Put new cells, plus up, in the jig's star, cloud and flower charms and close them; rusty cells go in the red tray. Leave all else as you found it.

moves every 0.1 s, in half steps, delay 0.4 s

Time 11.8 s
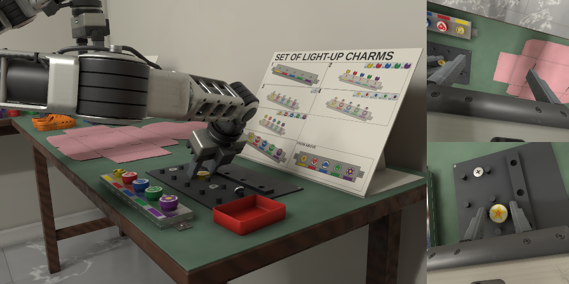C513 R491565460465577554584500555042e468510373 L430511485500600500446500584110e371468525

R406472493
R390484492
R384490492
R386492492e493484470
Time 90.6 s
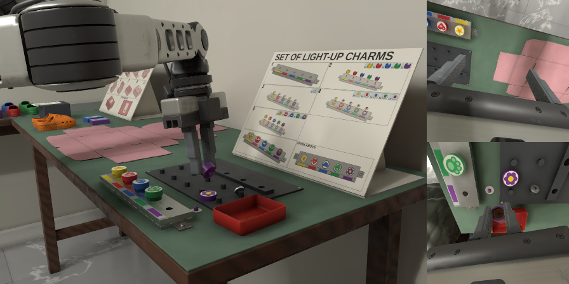C513 R495551416515598485568500573022e465497355 L430511485500600500446500584110e371467525

R500500500
hold
hold
hold
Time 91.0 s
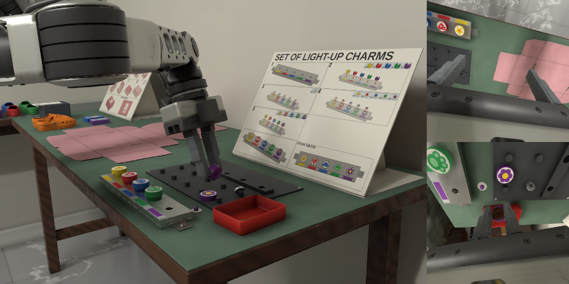C513 R497552416523595479567500574022e466497358 L430511485500600500446500584110e371467525

R514506489492500492500
R531514479483500481500
R547518470475500473500
R553518462469500465500
R549512462465498461500
R541504465465498461500
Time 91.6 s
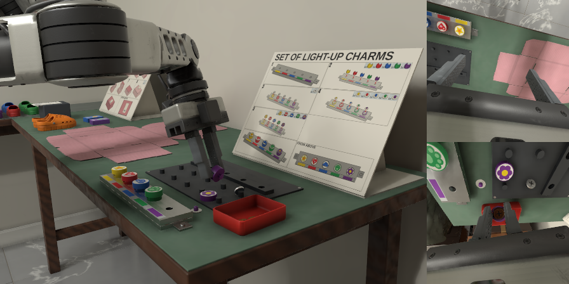C513 R500553414529592474567500574022e466497359 L429511485500600500446500584110e371467525

R529500475467500463500
R519500483469500467500
R510500492477500475500
R506498496485500481500e503496528
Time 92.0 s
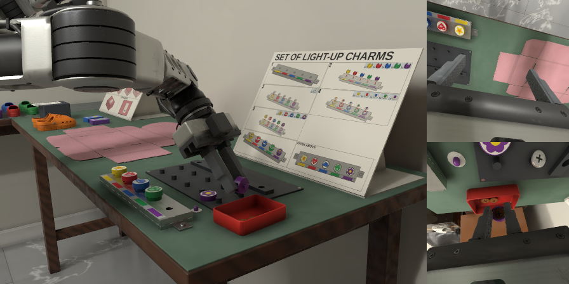C513 R510556406552572454567500575022e467499363 L430511485500600500446500584110e371467525

R502498496
R500500498498500498500
hold
hold
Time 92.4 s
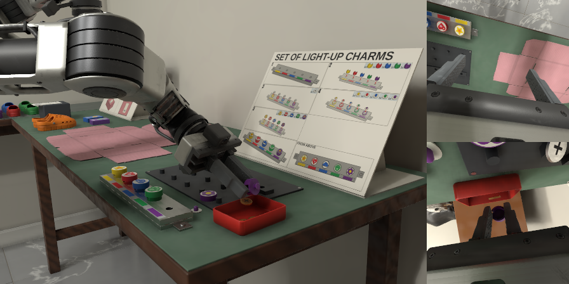C513 R513556404564551443567500574022e468500369 L430511485500600500446500584110e371467525

R500500502
hold
hold
hold
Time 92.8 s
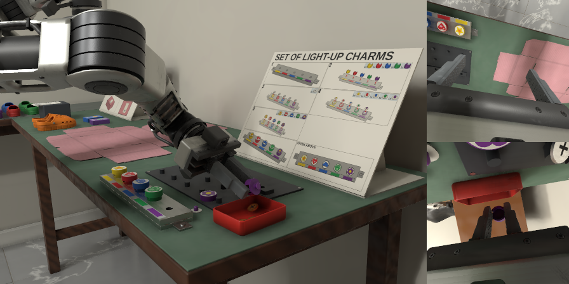C513 R513556403564550442567500574022e468500370 L430511485500600500446500584110e371467525

R496500502508500508500
R492500508517500521500
R481500517531500535500
R467498529542500546500
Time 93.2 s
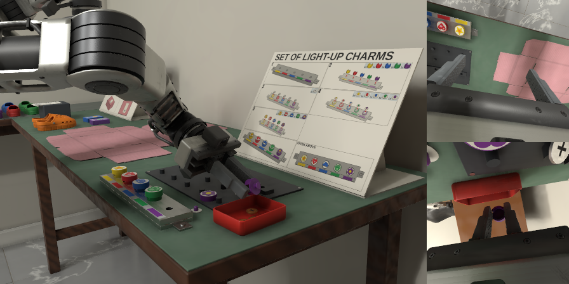C513 R513556404564550442567500574022e468500370 L430511485500600500446500584110e371467525

R444488542548500554500
R428480549552502556500
R427474537552506556500
R435472516554510556500
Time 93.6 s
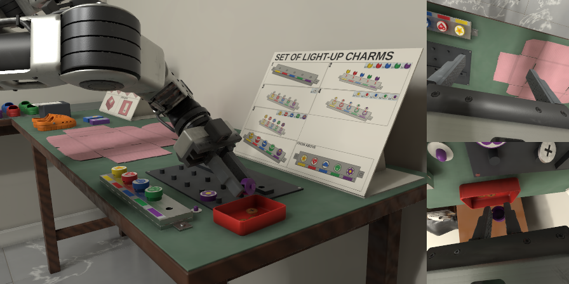C513 R509556407550575456567500574022e467498363 L430511485500600500446500584110e371467525

R446474496556514556500
R454478486556516556500
R457488482558516554500
R457498482558516552500
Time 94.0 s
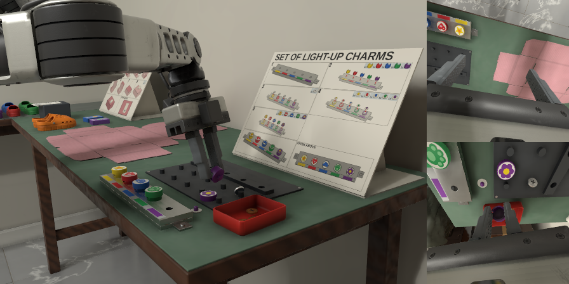C513 R494551415512599489569499572022e464497352 L429511485500600500446500584110e371467525

R457506480560518548500
R461510483558516544500
R470520487545512534500
R480530491529508523500
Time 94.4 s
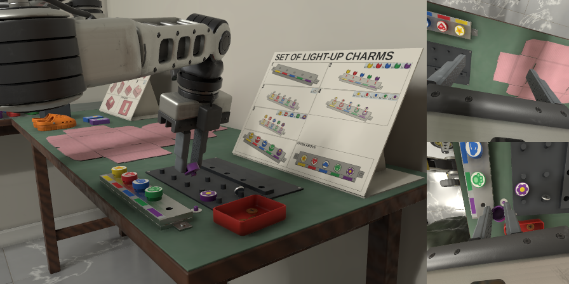C513 R485548411475591532578500563022e456502336 L430511485500600500446500584110e371467525

R488538496516504513500
R496538498
R500530500
R500520500
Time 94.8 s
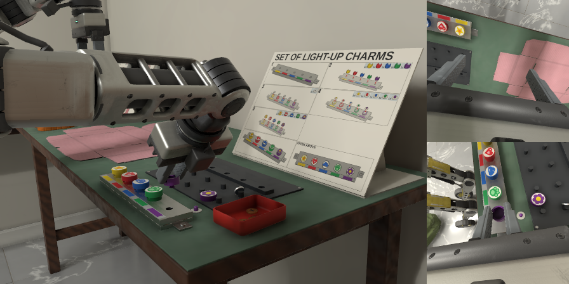C513 R478552408459567562583500555022e448505326 L430511485500600500446500584110e371467525

R498516500
R498512500
R500506500
hold
